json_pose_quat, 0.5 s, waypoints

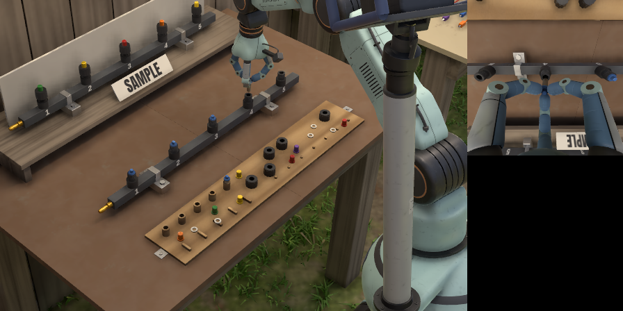R 566 -140 927, 0 0 -100, 50 87 0, 10, tips 0 -14 133, 11 6 132, -11 6 132. Base. Camera -495 1148 2109, 49 -57 -65, -75 -66 2
{"arm": {"position": [0.566, -0.140, 0.927], "rotation": [0.001, -0.258, -0.966, -0.002], "gripper": 0.010, "thumb": [0.000, -0.014, 0.133], "index": [0.011, 0.006, 0.132], "middle": [-0.011, 0.006, 0.132]}, "base": [0.000, 0.000, 0.000]}

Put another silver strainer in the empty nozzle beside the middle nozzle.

{"arm": {"position": [0.566, -0.140, 0.915], "gripper": 0.000, "thumb": [0.000, -0.010, 0.130], "index": [0.008, 0.004, 0.130], "middle": [-0.009, 0.004, 0.130]}}
